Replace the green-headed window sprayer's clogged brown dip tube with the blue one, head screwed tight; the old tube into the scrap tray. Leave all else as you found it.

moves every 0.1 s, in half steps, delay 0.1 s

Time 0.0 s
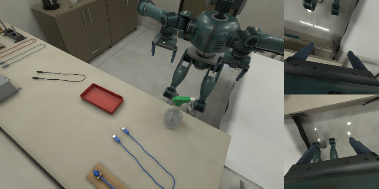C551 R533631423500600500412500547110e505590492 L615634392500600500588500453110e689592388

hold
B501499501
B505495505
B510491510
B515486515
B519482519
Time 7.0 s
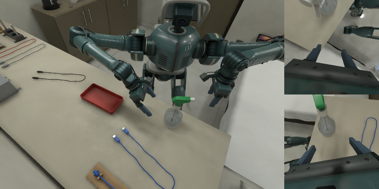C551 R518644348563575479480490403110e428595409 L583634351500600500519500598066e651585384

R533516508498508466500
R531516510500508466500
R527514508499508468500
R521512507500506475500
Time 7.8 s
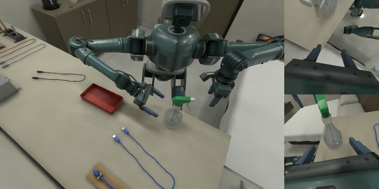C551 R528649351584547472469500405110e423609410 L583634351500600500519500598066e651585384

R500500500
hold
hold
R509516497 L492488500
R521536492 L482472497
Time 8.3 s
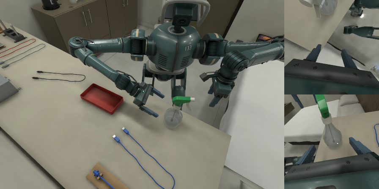C551 R528649351584547472469500405110e422610410 L583634351500600500519500598066e651585384

R538560487 L467452492
R550574482 L450438491e448462492
R555566479 L438432489
R555550479 L431434487
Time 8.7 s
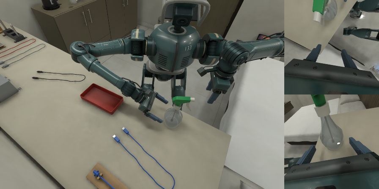C551 R536661348584547473469501405110e428611399 L576624350500600500519500598066e644580383

R552534481497500501500 L423446484
R543522484 L417462484
R526510489 L414484486
R514504496 L419502485e421492486
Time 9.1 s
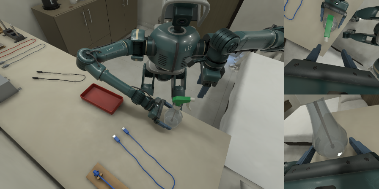C551 R547669344584547473469500405110e439610386 L560613347500600500519500598066e627574379

R505502497 L437510487
R501500498500500500477 L459512491
R500500500 L478510495
L490506499
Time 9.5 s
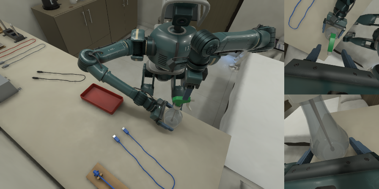C551 R549670343584547472469500405109e441609384 L546614345500600500519500598066e613573376

hold
hold
R500500500500500500494
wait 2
L499518502
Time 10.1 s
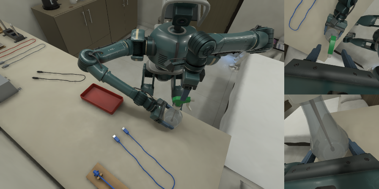C551 R549670343584547472469500405090e441609384 L545615345500600500519500598066e612573376

L497542503
L497574503
L499594504500500500484
L499588504
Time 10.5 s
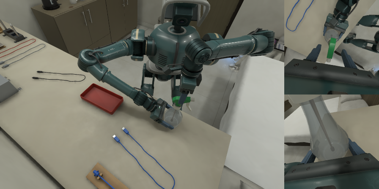C551 R549670343584547473469500405090e441609384 L544623345500600500519500598066e614576374

L499566502e504516489
L500540500
L500518500
L500506500
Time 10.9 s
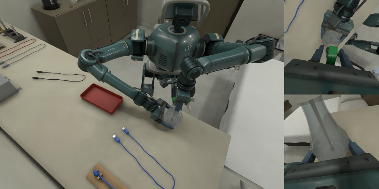C551 R549670343584547472469500405090e441609384 L544638345500600500519500598050e615580371

hold
hold
L500500500500500500460
L500500500500500500460
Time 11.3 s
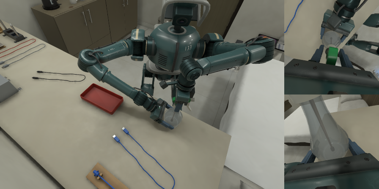C551 R549670343584547473469500405090e441609384 L544639345500600500519500598050e615581370

L500500500500500500460
L500500500500500500465
hold
hold
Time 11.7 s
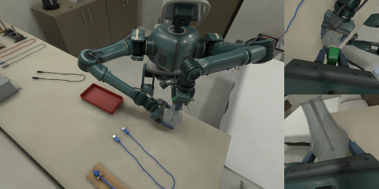C551 R549670343584547472469500405090e441609384 L544639345500600500519500598034e615581370

L500500500501480498500
L500498500501454498500
L501498498500426500500
L502498501500406500500
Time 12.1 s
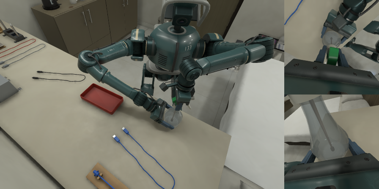C551 R549670343585547474471500404090e440611384 L544639345500600500498500600034e615580371

L500498500500398500500e489470522
L499498502500398500500
L499498502501400498500
L499498502501400498500
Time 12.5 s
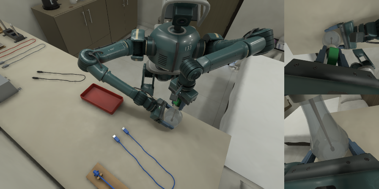C551 R549670343584547472469499405090e441609384 L544639345500600499431500572034e613574375

L499498502500398500500e482472524
L499498502500400500500
L499498502502400501500
L499498502502400501500
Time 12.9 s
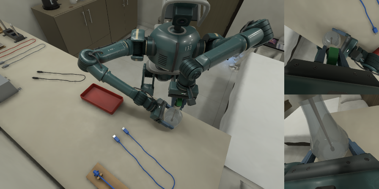C551 R549670343584546472469499405090e441610384 L544639345500600499400500505034e609569380

L499498502502400501500e474474530
L499498502502400501500e480480523
L499498504500400500500e491492510
L499498502500400500500e497498501
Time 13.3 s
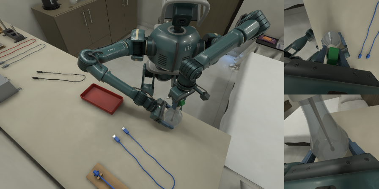C551 R549670343584546473469500405090e441610384 L544639345500600499424500435034e605564385

L499498502502400501500e501502498
L497498501502404501500
L497498501502422501500
L497498501502444501500
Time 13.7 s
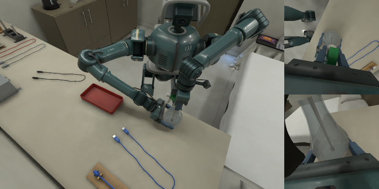C551 R549670343584546473469500405090e441610384 L544639345501600499486499401034e604563386

L499498502502468501500
R501500498499500502500
hold
hold
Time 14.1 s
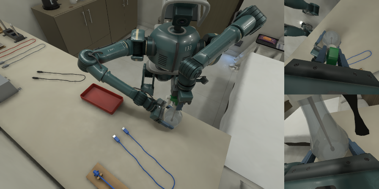C551 R549670343584547473469500405090e441610384 L544639345501600499506499400034e601561388

R500502500499500502511 L500500500502502501500
L499500502502508501500
L500500500502526501500
L500500500500546500500
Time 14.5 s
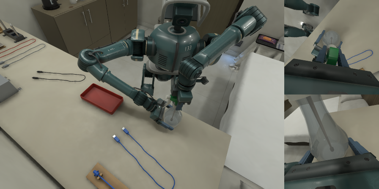C551 R549670343584547473469500405101e441609384 L544639345500600500501500400034e602562388

L501500498500572500500
R502500501 L500500500500592500500
L500500500500602500500
L500500500500604500500
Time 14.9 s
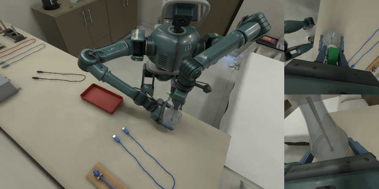C551 R549670343584547473469500405101e441609384 L544639345501600500446500416034e606565383

L500500500502604501500
L500500500502604501500
L501500498499602502500
L500500500499602502500
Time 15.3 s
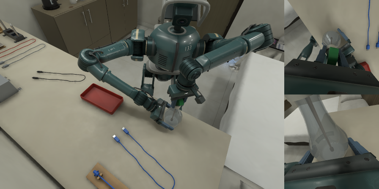C551 R549670343584547473469500405101e441609384 L544639345501600500402501479034e611572377

L500500500500604500500e510524480
L500500500500604500500
L500500500500604500500
L500500500502602501500
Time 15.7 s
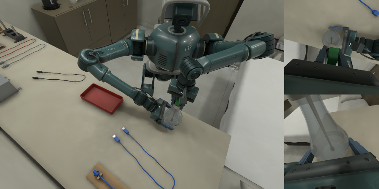C551 R549670343584547473469500405101e441609384 L544639345500600500416500555034e614577373

L499500502502602501500e504522487
L500500500500604500500
L500500500500604500500
L500500500500604500500
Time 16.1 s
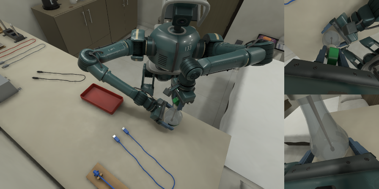C551 R549670343584547473469500405101e442609384 L544639345500600500479500598034e616583369

L500500500500604500500
L500500500500604500500e501518490
L500500500500604500500
L498500499500604500500
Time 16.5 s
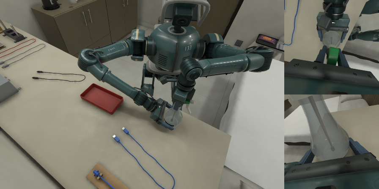C551 R549670343584547473469500405101e441609384 L544639345500600500554500584034e616588366

L500500500501604498500
L500500500501600498500
L499500502502582501500
R500500500500500500486 L500500500502558501500e501506498
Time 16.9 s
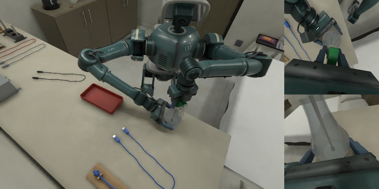C551 R549670343584547473469500405101e442609384 L544639345500600500597500524034e616593364

L500500500500530500500
L497500501500504500500
L498500499500478500500
R500500500500500500495 L500498500500454500500
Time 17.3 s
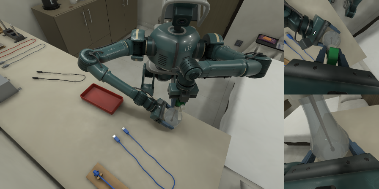C551 R549670343584547473469500405090e441609384 L544639345501600500600499508034e616594364

L500498500499426502500
L500498500497406501500
L500498500500398500500
R500500500 L500498500500396500500e498474512
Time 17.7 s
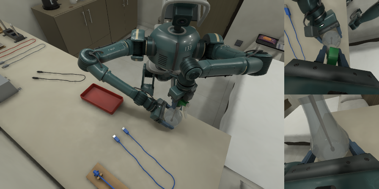C551 R549670343584547473469499405090e442609384 L544638345500600500578500562034e616592365

L500498500498396499500
L500498500498396499500
L500500500500396500500
L502498501500396500500e498472514
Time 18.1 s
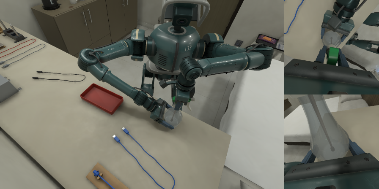C551 R549670343584547473469499405090e442609384 L544638345500600500512500599034e616587367

L501498503498396499500
L501498503498396499500
L500500500500396500500
L500498500500396500500e490472520
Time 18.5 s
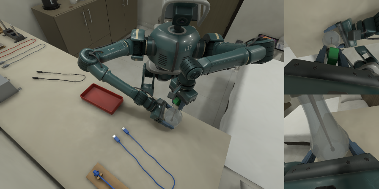C551 R549670343584547472470498405090e442608384 L544638345500600500438500579034e615581370

L499498502500396500500
R500498500503502499500 L499498502500396500500
L501498503501396498500
R501500498 L501498503501396498500e484468524
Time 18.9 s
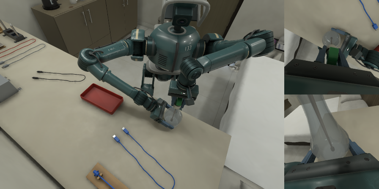C551 R549670343584547472469499405090e442608384 L544638345500600500401500511034e613576374

L499500502500396500500
L499498504500396500500
L499498502500396500500
L499498502500396500500
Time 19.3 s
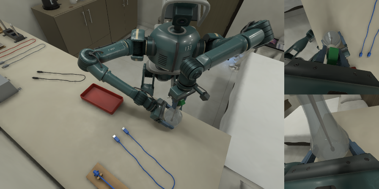C551 R549670343584547472469499405090e441609384 L544638345500600500422500438034e610569379

L499498502500396500500
L499498502500398500500
L499498502500418500500e475478528
L499498502500442500500
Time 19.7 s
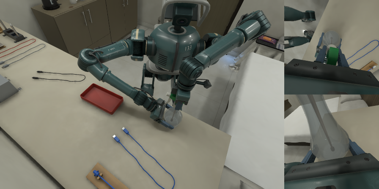C551 R549670343584547472469499405090e441609384 L544638345500600499486499401034e605564385

L499498502502468501500
hold
hold
R500500500502500501511 L499500502502502501500
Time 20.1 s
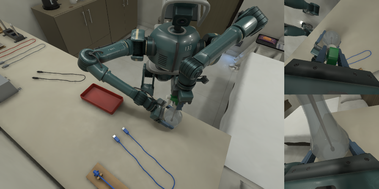C551 R549670343584547472469499405090e441609384 L544638345500600499506499400034e603562388

L499500502502508501500
L499500502500526500500
L500500500500546500500
L500500500500572500500
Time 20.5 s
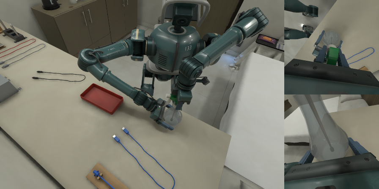C551 R549670343584547473469500405101e441609384 L544638345500600500493500400034e603562387

L501500498500594500500
L501500498500602500500
L500500500500604500500
L500500500502604501500
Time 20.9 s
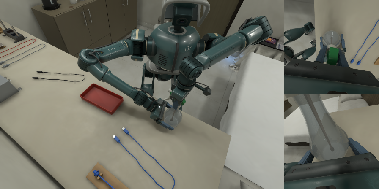C551 R549670343584547473469500405101e441609384 L544638345500600500431500428034e608567381

L500500500502604501500
L500500500500604500500e514522481
L500500500500604500500
R500500500 L500500500500604500500
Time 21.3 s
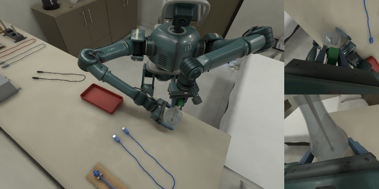C551 R549670343584547473469500405101e441609384 L544638345501600500400501499034e612573376

L500500500502604501500
L500500500502604501500
L498500499500602500500e507522485
L500500500500604500500
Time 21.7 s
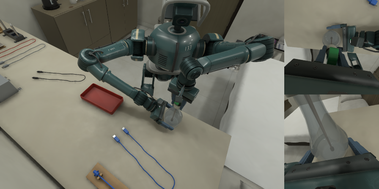C551 R549670343584547473469500405101e441609384 L544638345501600500428500570034e615579371

L499500502502604501500
L500500500502604501500
L500500500500604500500e504520489
L500500500500604500500
